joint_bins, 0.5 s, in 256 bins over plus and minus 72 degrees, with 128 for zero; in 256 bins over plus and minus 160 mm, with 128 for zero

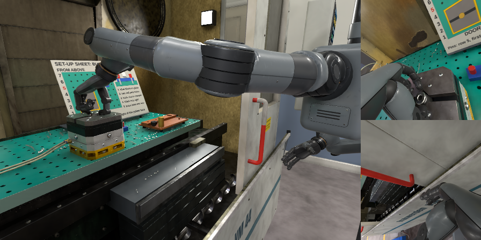R joints -46 27 -7 117 -88 68 -169, 214 -80 840, -37 92 -8, 78 27 -56, 96, tips 17 -13 122, 29 106 123, 6 107 125, -18 107 121. L joints -13 93 23 75 -110 68 -147, 495 660 1066, 2 2 -100, -66 -75 -3, 18, tips 17 -22 107, 26 -70 109, 6 -44 75, -13 -40 67. Torso joints 647. Base. Camera -202 789 1216, 81 -53 -25, -55 -83 -1

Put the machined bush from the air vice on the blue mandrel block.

128 128 128 128 128 128 128 255 128 128 128 128 128 128 128 128 128 128 128 128 129 128 126 128 128 127 128 31 128 124 128 127 132 128 128 128 128 128 128 128 128 128 128 128
